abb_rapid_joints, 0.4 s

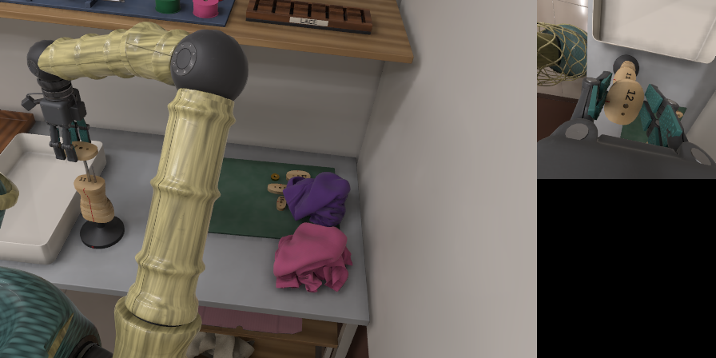R joints 143 8 57 100 -38 -68 -23, 612 141 323, 0 0 -100, 100 -3 0, 56. Torso joints 562. Base. Camera -204 -415 1058, 74 6 -67, 15 -99 8
MoveAbsJ [142.8,7.7,56.7,100.5,-37.8,-67.7,-22.8], vmax, fine, tool0;
g_MoveTo 56.4;
Set_torso [561.9];
Set_base [0.0,0.0,0.0];

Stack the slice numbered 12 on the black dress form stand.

MoveAbsJ [142.4,7.5,56.2,101.1,-38.1,-66.7,-22.6], vmax, fine, tool0;
g_MoveTo 46.7;
